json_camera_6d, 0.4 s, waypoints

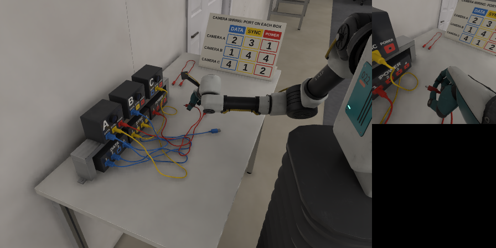R 13 -71 1186, -44 67 59, 23 -55 80, 2, tips 18 34 106, 18 57 108, 7 45 63, -10 43 56, -22 42 51. Base. Camera 722, 1 -79 -62
{"arm": {"position": [0.013, -0.071, 1.186], "rotation": [-0.866, -0.492, -0.090, 0.231, -0.552, 0.801], "gripper": 0.002, "thumb": [0.018, 0.034, 0.106], "index": [0.018, 0.057, 0.108], "middle": [0.007, 0.045, 0.063], "ring": [-0.010, 0.043, 0.056], "little": [-0.022, 0.042, 0.051]}, "base": [0.000, 0.000, 0.000]}

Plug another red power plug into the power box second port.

{"arm": {"position": [-0.044, -0.062, 1.202], "rotation": [-0.756, -0.654, 0.037, 0.364, -0.372, 0.854], "gripper": 0.001, "thumb": [0.019, 0.042, 0.103], "index": [0.020, 0.049, 0.103], "middle": [0.007, 0.046, 0.062], "ring": [-0.010, 0.043, 0.056], "little": [-0.022, 0.042, 0.051]}, "base": [0.000, 0.000, 0.000]}
